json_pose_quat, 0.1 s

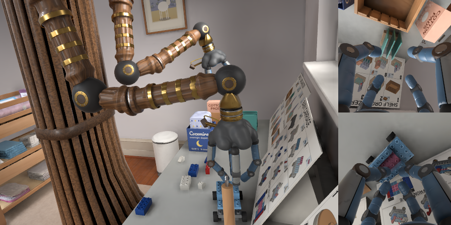R 638 -191 116, 0 0 -100, 97 23 0, 30, tips 0 -25 179, 25 0 179, 0 25 179, -26 0 179. L 499 419 266, 28 14 -95, -88 42 -20, 80, tips 0 50 179, 50 0 179, 0 -50 179, -50 0 179. Camera 752 -835 526, -40 87 -29, 92 38 -13
{"right": {"position": [0.638, -0.191, 0.116], "rotation": [0.002, -0.619, -0.786, 0.001], "gripper": 0.030, "thumb": [0.000, -0.025, 0.179], "index": [0.025, 0.000, 0.179], "middle": [0.000, 0.025, 0.179], "ring": [-0.026, 0.000, 0.179]}, "left": {"position": [0.499, 0.419, 0.266], "rotation": [0.158, -0.538, 0.828, -0.018], "gripper": 0.080, "thumb": [0.000, 0.050, 0.179], "index": [0.050, 0.000, 0.179], "middle": [0.000, -0.050, 0.179], "ring": [-0.050, 0.000, 0.179]}}

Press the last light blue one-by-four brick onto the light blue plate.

{"right": {"position": [0.638, -0.191, 0.106], "rotation": [0.001, -0.618, -0.786, 0.000], "gripper": 0.029, "middle": [0.000, 0.024, 0.179], "ring": [-0.025, 0.000, 0.179]}, "left": {"position": [0.500, 0.420, 0.266], "rotation": [0.160, -0.537, 0.828, -0.019], "middle": [0.000, -0.049, 0.179], "ring": [-0.049, 0.000, 0.179]}}
